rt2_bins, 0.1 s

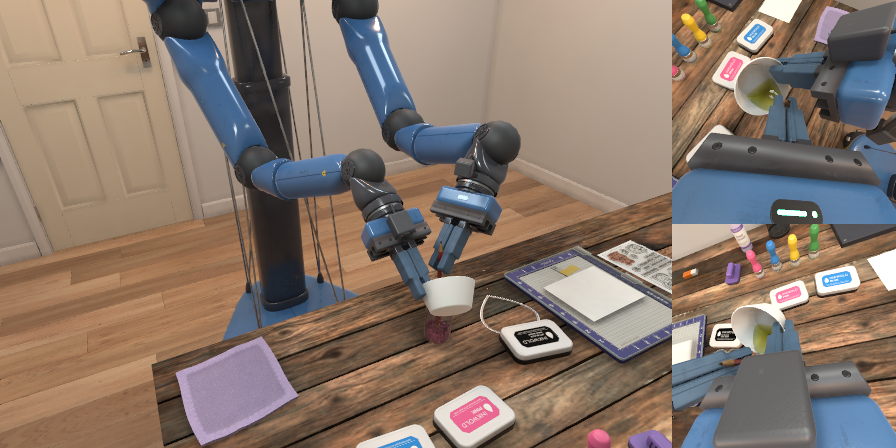R 762 -26 128, 83 1 -56, -4 -100 -8, 5. L 732 30 138, 31 -67 -68, -94 -34 -10, 6. Camera 1212 -363 558, -80 35 -49, 42 91 -4

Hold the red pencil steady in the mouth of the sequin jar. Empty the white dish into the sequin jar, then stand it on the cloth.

0 127 128 128 126 122 128 254 128 128 128 128 128 128 255
